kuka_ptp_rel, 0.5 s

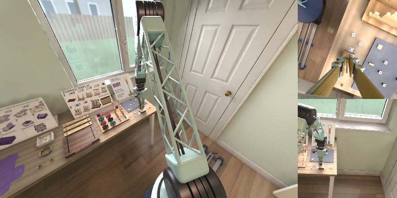R joints 22 45 108 1 27 -128, 722 -278 71, 0 0 -100, 96 27 0, 10. Torso joints 146. Base. Camera 48 156 790, 62 -50 -60, -62 -78 0

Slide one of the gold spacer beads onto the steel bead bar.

PTP_REL {A1 0.00, A2 -0.05, A3 0.10, A4 -0.01, A5 -0.11, A6 0.51}
GRIP(25.7)
